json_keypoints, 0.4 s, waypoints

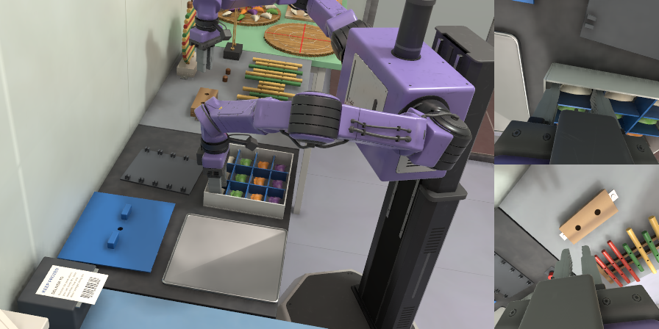R 440 -440 162, 0 0 -100, -77 -64 0, 18. L 467 -11 31, -11 5 -99, -37 -93 0, 49. Base. Camera 726 1117 926, -23 -79 -57, -97 22 9
{"right": {"points": [440.2, -440.3, 282.0, 454.8, -428.3, 162.0, 425.4, -452.6, 162.1]}, "left": {"points": [480.5, -16.5, 149.7, 454.5, -43.2, 30.5, 480.2, 21.1, 30.6]}, "base": [0.0, 0.0, 0.000]}

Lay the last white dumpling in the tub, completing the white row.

{"right": {"points": [440.2, -440.2, 282.1, 454.8, -428.1, 162.1, 425.4, -452.5, 162.2]}, "left": {"points": [480.8, -16.8, 167.9, 454.8, -43.5, 48.7, 480.6, 20.8, 48.8]}, "base": [-0.2, 0.0, 0.000]}
